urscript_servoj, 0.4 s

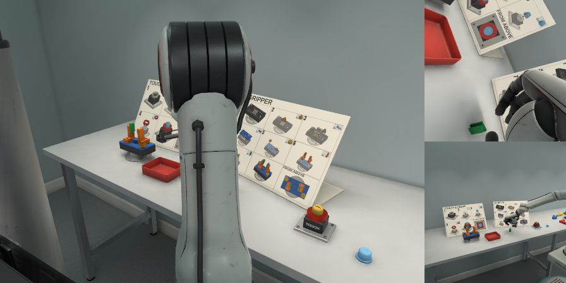R joints -38 7 111 -55 36 30, 584 293 69, 19 -26 -95, 90 44 6, 19, tips 24 38 155, 24 95 157, 9 62 106, -14 57 94, -30 55 85. Torso joints 339. Base. Camera -176 -140 521, 80 48 -37, 51 -86 -1
servoj([-0.6558, 0.1175, 1.9443, -0.9582, 0.6327, 0.5179])
rq_move(220)
set_thumb([0.024, 0.038, 0.155])
set_index([0.024, 0.095, 0.157])
set_middle([0.009, 0.062, 0.106])
set_ring([-0.014, 0.057, 0.094])
set_little([-0.030, 0.055, 0.085])
set_torso([0.339])
set_base([0.000, 0.000, 0.0000])

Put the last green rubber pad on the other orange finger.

servoj([-0.7224, 0.2114, 1.8105, -1.0943, 1.0155, 0.8633])
set_thumb([0.025, 0.039, 0.155])
set_middle([0.009, 0.062, 0.105])
set_base([0.000, 0.000, -0.0001])
